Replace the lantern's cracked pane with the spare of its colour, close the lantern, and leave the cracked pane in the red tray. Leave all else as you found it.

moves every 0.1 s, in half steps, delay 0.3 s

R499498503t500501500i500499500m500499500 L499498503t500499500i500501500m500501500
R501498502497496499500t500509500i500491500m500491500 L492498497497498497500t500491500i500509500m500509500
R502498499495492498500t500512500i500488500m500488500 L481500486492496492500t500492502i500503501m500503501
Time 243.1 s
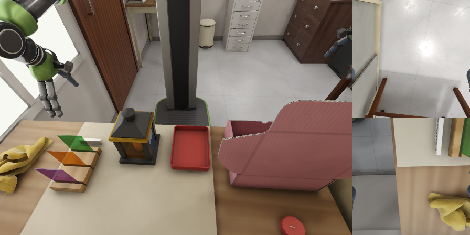C548 R404590359500600500498500400126t500425646i512574647m488574647e426506420 L647590391500600500502500600126t500575645i512426647m488426647e593514438

R507496495489480496500t500511500i500489500m500489500 L457500471483490486500t500486504i500510503m500510503
R509494492483468492500t500510499i500490499m500490499 L431498456471484478500t500497499i500504499m500504499
R514492492479456492500t500511500i500489500m500489500 L401492447462478473500t500500498i500502499m500502499
R517488495476446491500t500511500i500489500m500489500 L378484446456474473500t500503497i500500498m500500498
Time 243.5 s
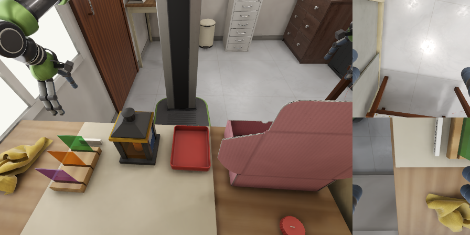C548 R404590358501600498501498400112t500435646i512564647m488564647e426507421 L645591389503600497500503600120t500568647i512431647m488431647e591515439

R523482503477440493500t500512500i500488500m500488500 L364476454455472478500t500499500i500501500m500501500
R527476512479438492500t500511500i500489500m500489500 L357470467457472486500t500485502i500512502m500512502
R533474525484436494500t500511500i500489500m500489500 L354468476462472497500t500498500i500502500m500502500
R538472536488436497500t500511500i500488500m500488500 L352470486467474504500t500491501i500507501m500507501
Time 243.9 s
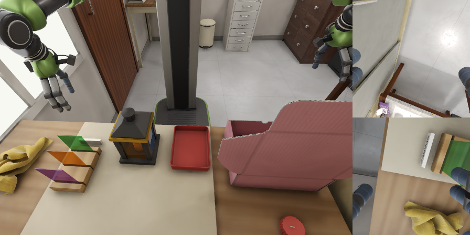C548 R407588356510598485534483407084t500449646i512550647m488550647e430516431 L624588378523594473487530594113t500565646i512436647m488436647e572528452

R542470547493434499500t500512500i500488500m500488500 L353474492474474511500t500506498i500496498m500496498
R547470554496434500500t500512500i500488500m500488500 L352476495480474515500i500497499m500497499
R547470558498434501500t500512500i500488500m500488500 L352478495486474519500
R549472562498434501500t500509500i500492500m500492500 L351480493490476522500
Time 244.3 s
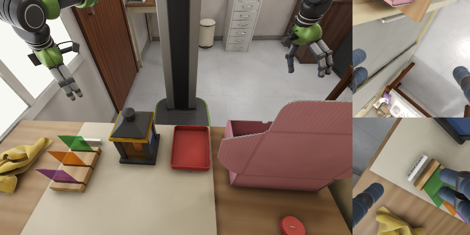C548 R413584360518597483563475426060t500461646i512538647m488538647e434522440 L601583374530587460474548584099t500557647i512442648m488442648e563532462

R549474557499432503500t500509497i500493498m500493498 L349484489493476525500t500501500
R549478553498432505500t500504500i500496500m500496500 L350486482496476526500
R546480545497434508500t500507498i500494499m500494499 L352486475501474528500
R544484540495434509500t500516495i500487497m500487497 L353486468503474527500
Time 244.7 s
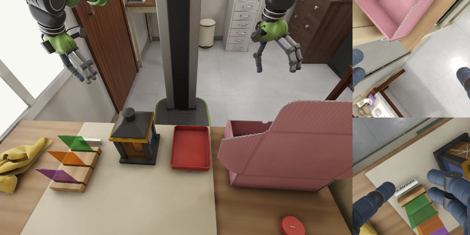C548 R422579371524597490587474459035t500474646i512526647m488526647e439528452 L574579373527586457455551574107t500563645i512438647m488438647e557533469

R543486534493434509500t500503499i500497499m500497499 L352486462508472527500
R541488530492436512500t500509497i500492498m500492498 L353488459510470528500
R540488526493436514500t500491504i500505502m500505502 L354488457514468527500
R540490526493436514500i500505502m500505502 L353490459518466527500
